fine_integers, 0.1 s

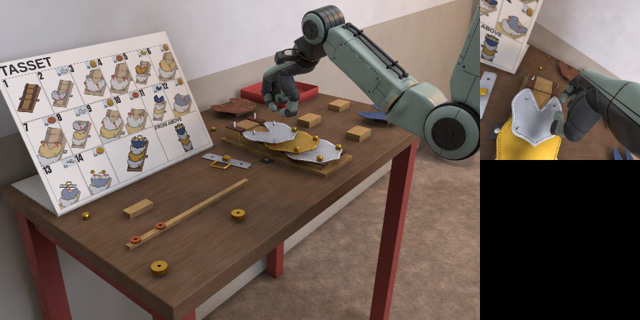R 579 6 875, 0 0 -100, 98 -20 0, 12, tips 22 35 129, 23 78 130, 8 52 89, -13 48 79. Base. Camera -190 783 1277, 69 -58 -43, -65 -76 -1
57941,556,87499,-24313,-19879,4,1161,2169,3460,12905,2328,7822,13037,786,5241,8946,-1340,4835,7946,0,0,0

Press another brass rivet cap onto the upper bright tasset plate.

62692,2427,87489,-24307,-19896,-5,1199,2186,3396,12915,2334,7844,13027,784,5252,8968,-1338,4839,7927,13,0,1
